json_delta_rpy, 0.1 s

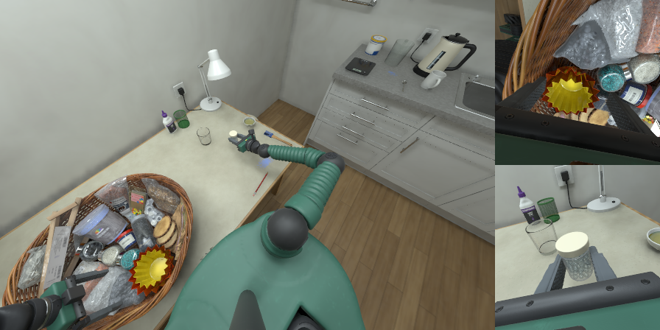R 589 -504 96, 93 -7 -36, -6 -100 2, 41. L 378 280 181, -3 -31 -95, 100 -6 -1, 107. Base. Camera 79 -55 845, 36 -40 -84, -75 -66 0

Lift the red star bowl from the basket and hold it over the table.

{"right": {"position": {"x": 0.3, "y": -0.5, "z": -9.5}, "rotation": {"roll": 0.1, "pitch": -0.4, "yaw": -0.2}, "grip": 0.34}, "left": {"position": {"x": -0.7, "y": -2.4, "z": -3.6}, "rotation": {"roll": -0.5, "pitch": -0.2, "yaw": -1.5}}}
